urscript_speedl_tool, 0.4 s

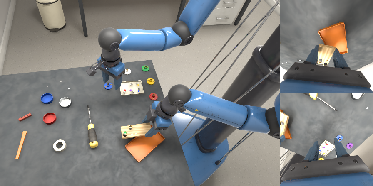R -60 672 523, 0 100 0, -82 1 58, 50. L 93 742 357, -36 93 -8, 19 -1 -98, 49. Camera 809, 7 81 58, 100 -8 0

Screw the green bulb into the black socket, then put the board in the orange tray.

speedl(in_tool([0.000, 0.000, 0.000, 0.00, 0.00, 0.00]), a=5) # right
rq_move(118) # right
speedl(in_tool([0.046, 0.014, 0.012, -0.24, 0.00, -0.61]), a=5) # left
rq_move(150) # left
